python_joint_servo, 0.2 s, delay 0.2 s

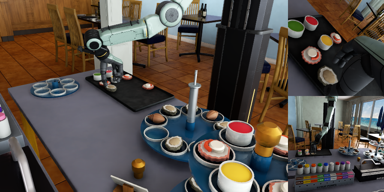R joints 25 30 49 -26 -105 134, 483 -301 58, 0 0 -100, -94 -33 -1, 60, tips 20 17 149, 31 95 150, 8 95 150, -13 48 79. Torso joints 826. Base. Camera 1037 721 517, -54 -73 -43, -81 59 1
arm.servo_j([0.443, 0.530, 0.851, -0.453, -1.839, 2.341])
arm.gripper.move(0.060)
arm.move_thumb(0.020, 0.017, 0.149)
arm.move_index(0.031, 0.095, 0.150)
arm.move_middle(0.008, 0.095, 0.150)
arm.move_ring(-0.013, 0.048, 0.079)
torso.move(0.826)
base.move(0.000, 0.000, 0.000)

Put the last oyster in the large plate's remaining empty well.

arm.servo_j([0.442, 0.567, 0.704, -0.442, -1.740, 2.390])
arm.gripper.move(0.046)
arm.move_thumb(0.020, 0.022, 0.149)
arm.move_index(0.031, 0.086, 0.150)
arm.move_middle(0.008, 0.086, 0.150)
